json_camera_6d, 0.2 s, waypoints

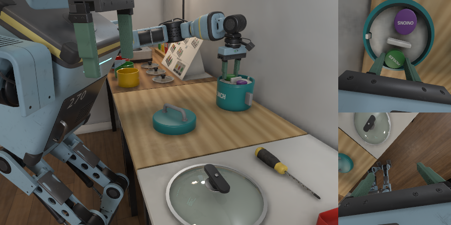R -92 -86 397, 2 90 43, -26 42 -87, 110. L 262 -162 1067, 2 90 43, -91 19 -36, 48. Base. Camera 438, -2 -90 -43
{"right": {"position": [-0.092, -0.086, 0.397], "rotation": [0.966, 0.094, -0.240, -0.257, 0.419, -0.871], "gripper": 0.110}, "left": {"position": [0.262, -0.162, 1.067], "rotation": [0.409, 0.387, -0.826, -0.912, 0.189, -0.363], "gripper": 0.048}, "base": [0.000, 0.000, 0.000]}

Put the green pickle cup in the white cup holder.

{"right": {"position": [-0.092, -0.086, 0.397], "rotation": [0.966, 0.094, -0.240, -0.257, 0.419, -0.871], "gripper": 0.110}, "left": {"position": [0.262, -0.156, 1.070], "rotation": [0.410, 0.386, -0.826, -0.912, 0.189, -0.364], "gripper": 0.043}, "base": [0.000, 0.000, 0.000]}
